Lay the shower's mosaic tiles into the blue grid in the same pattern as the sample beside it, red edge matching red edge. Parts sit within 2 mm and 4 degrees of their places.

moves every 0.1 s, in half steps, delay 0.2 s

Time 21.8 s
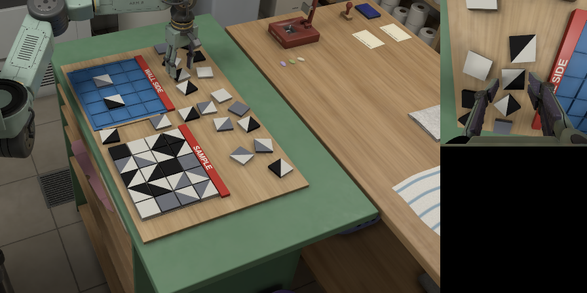C544 R490759596500600500419500441056e404702569

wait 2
R500510500500498500500
R500520500
R500520500
R500512500
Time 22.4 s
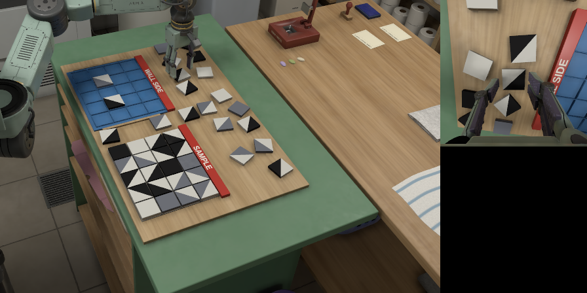C544 R490761596500600500419500441056e404703569

hold
hold
R500500500500500500488
hold
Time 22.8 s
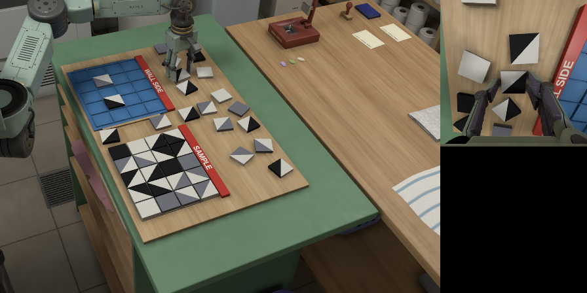C544 R490763596500600500420500441056e403704570

hold
hold
R500500500500500500494
hold
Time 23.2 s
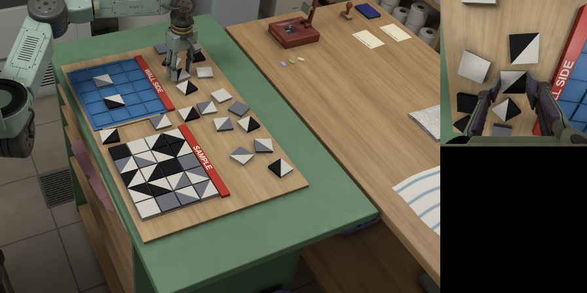C544 R490763596500600500420500441048e403704570

hold
hold
R500498500
R500488500e498488496
R497474500e499480494
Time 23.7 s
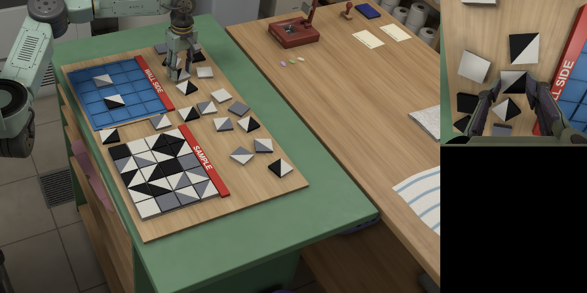C544 R490763596500600500420500441047e403704569

R483466499500502500500
R464466497500506500500
R437474495500510500500
R414482494500514500500
